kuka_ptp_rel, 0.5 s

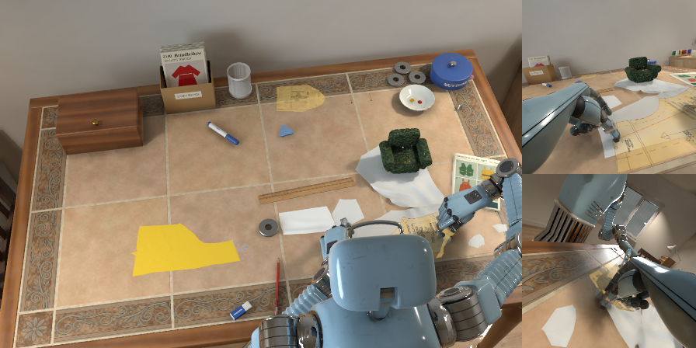R joints 44 59 -24 46 115 -112 -110, 444 -351 24, -12 12 -98, -24 96 15, 0, tips 17 71 127, 16 107 127, 7 69 82, -9 63 71, -21 61 62. L joints 15 19 -44 126 -14 -63 72, 455 -69 18, 9 -54 -84, -99 0 -11, 20, tips 17 -58 128, 16 -121 127, 7 -69 82, -9 -63 72, -20 -61 63. Torso joints 305. Camera -344 242 1575, 57 -4 -82, -12 -99 -4

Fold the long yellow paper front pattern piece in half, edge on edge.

R: PTP_REL {A1 -0.79, A2 0.36, A3 0.53, A4 2.07, A5 0.58, A6 0.52, A7 1.38}
R: GRIP(0.3)
R: SET_index({index_x 1.5, index_y -5.2, index_z -0.1})
L: GRIP(21.0)
